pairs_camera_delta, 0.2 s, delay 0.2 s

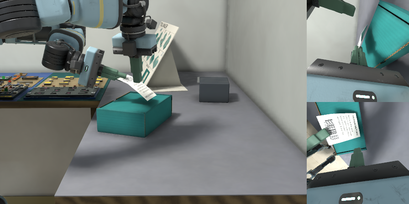R -44 -68 1112, 6 91 41, 93 9 -35, 0. L -95 -75 1206, 95 30 8, -31 88 35, 0. Base. Camera 383, 0 -97 -26

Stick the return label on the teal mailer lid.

R: position x=+0 y=+0 z=+0 | L: position x=-4 y=+2 z=-5 rotation rx=+0.0 ry=+0.5 rz=+0.1 | base forward=+0 left=+0 turn_left=+0.0
